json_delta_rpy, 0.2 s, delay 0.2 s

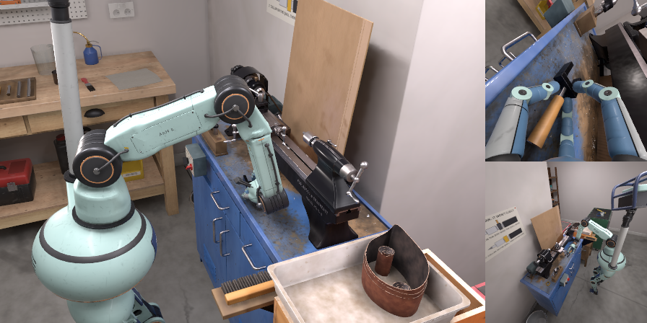R 484 127 870, 15 90 -41, 89 6 46, 25, tips 0 -21 147, 18 11 146, -16 11 146. Base. Camera -34 -1054 1755, 32 79 -52, 93 -37 0

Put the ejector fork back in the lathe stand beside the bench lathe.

{"arm": {"grip": 0.10, "index": {"index_x": -0.9, "index_y": -1.2, "index_z": -0.4}, "middle": {"middle_x": 1.7, "middle_y": -0.8, "middle_z": -0.5}}}
